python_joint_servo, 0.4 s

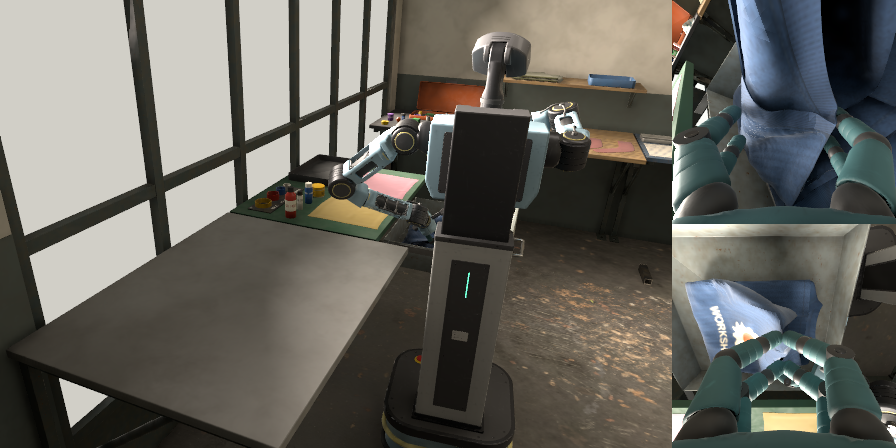R joints 101 8 -111 100 -82 69 96, 377 42 840, 0 0 -100, -99 12 0, 0, tips 19 -8 129, 19 6 128, -19 4 127, -19 -5 128. L joints 3 55 -68 119 -40 -48 132, 383 148 687, 80 -21 -56, -57 -57 -60, 89, tips 19 53 131, 19 -52 131, -19 -52 131, -19 53 131. Torso joints 633. Base. Camera -1498 42 1512, 88 23 -40, 27 -96 3
right.servo_j([1.758, 0.132, -1.929, 1.745, -1.437, 1.210, 1.672])
right.gripper.move(0.000)
right.move_thumb(0.019, -0.008, 0.129)
right.move_index(0.019, 0.006, 0.128)
right.move_middle(-0.019, 0.004, 0.127)
right.move_ring(-0.019, -0.005, 0.128)
left.servo_j([0.060, 0.955, -1.183, 2.085, -0.690, -0.845, 2.307])
left.gripper.move(0.089)
left.move_thumb(0.019, 0.053, 0.131)
left.move_index(0.019, -0.052, 0.131)
left.move_middle(-0.019, -0.052, 0.131)
left.move_ring(-0.019, 0.053, 0.131)
torso.move(0.633)
base.move(0.000, 0.000, 0.000)

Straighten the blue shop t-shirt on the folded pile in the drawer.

right.move_thumb(0.019, 0.015, 0.114)
right.move_index(0.019, -0.027, 0.103)
right.move_middle(-0.019, -0.027, 0.103)
right.move_ring(-0.019, 0.026, 0.104)
left.servo_j([0.079, 0.974, -1.170, 2.114, -0.641, -0.848, 2.277])
left.move_thumb(0.019, 0.052, 0.131)
left.move_index(0.019, -0.053, 0.131)
